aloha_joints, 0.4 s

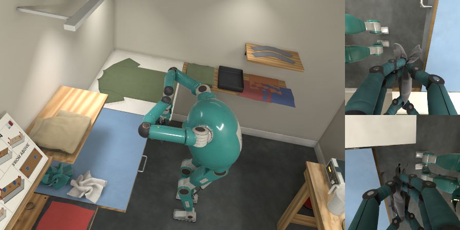R joints 94 65 -56 140 95 -95 -83, 328 -135 897, 0 3 -100, -100 1 0, 0, tips 0 -11 145, 12 2 145, -12 0 147. L joints 110 35 -69 122 -88 93 108, 328 -23 897, 0 -2 -100, 100 -3 0, 0, tips 0 14 145, 12 -2 145, -12 0 147. Torso joints 402. Base. Camera 219 1560 2351, 2 -77 -64, -98 -14 13
[1.927, 0.618, -1.205, 2.125, -1.530, 1.617, 1.893, 0.00, 0.000, 0.014, 0.145, 0.012, -0.002, 0.145, -0.012, 0.000, 0.147, 1.646, 1.135, -0.978, 2.447, 1.659, -1.653, -1.448, 0.00, 0.000, -0.011, 0.145, 0.012, 0.002, 0.145, -0.012, 0.000, 0.147, 0.402, 0.000, 0.000, 0.000]

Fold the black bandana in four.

[1.917, 0.624, -1.211, 2.098, -1.541, 1.614, 1.857, 0.00, 0.000, 0.001, 0.139, 0.012, 0.007, 0.141, -0.012, 0.012, 0.141, 1.634, 1.136, -0.984, 2.415, 1.641, -1.651, -1.485, 0.00, 0.000, 0.001, 0.139, 0.012, -0.005, 0.141, -0.012, -0.011, 0.141, 0.402, 0.000, 0.000, 0.000]
